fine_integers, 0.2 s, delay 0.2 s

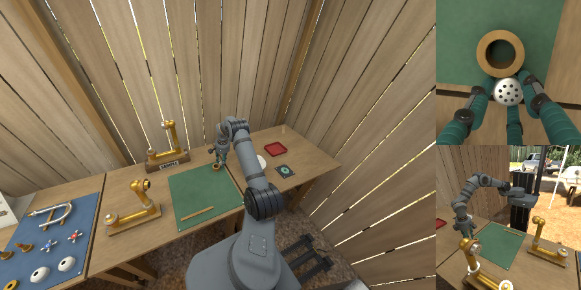R 641 -177 30, 1 0 -100, 66 75 1, 40. Base. Camera 18 134 810, 69 -31 -66, -41 -91 0
64145,-17689,2954,11112,29331,113,4020,0,0,0

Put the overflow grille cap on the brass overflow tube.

62084,-13953,11951,12644,28736,2880,2961,0,-5,-4
